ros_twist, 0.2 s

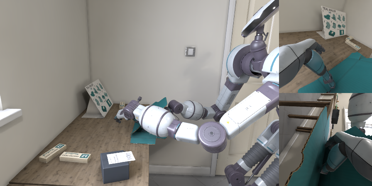R 707 -203 801, 82 -28 -50, 36 93 7, 91, tips 21 3 153, 31 114 155, 6 114 154. L 822 -194 840, -32 -60 -73, -89 46 1, 119, tips 22 20 149, 30 -130 154, 6 -130 154. Base. Camera 794 1027 1333, -3 -97 -24, -100 3 1

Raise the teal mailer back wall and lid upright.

right_twist: {linear: {x: 0.000, y: -0.004, z: -0.028}, angular: {x: 0.06, y: 0.03, z: -0.01}}
right_gripper: {position: 0.092}
right_thumb: {thumb_x: 0.000, thumb_y: 0.000, thumb_z: 0.000}
right_index: {index_x: -0.006, index_y: -0.001, index_z: 0.000}
right_middle: {middle_x: 0.000, middle_y: 0.000, middle_z: 0.000}
left_twist: {linear: {x: 0.001, y: 0.001, z: -0.010}, angular: {x: -0.03, y: -0.04, z: 0.02}}
left_gripper: {position: 0.119}
left_thumb: {thumb_x: -0.006, thumb_y: 0.007, thumb_z: 0.000}
left_index: {index_x: 0.000, index_y: 0.000, index_z: 0.000}
left_middle: {middle_x: 0.000, middle_y: 0.000, middle_z: 0.000}
cmd_vel: {linear: {x: 0.000, y: 0.000}, angular: {z: 0.00}}
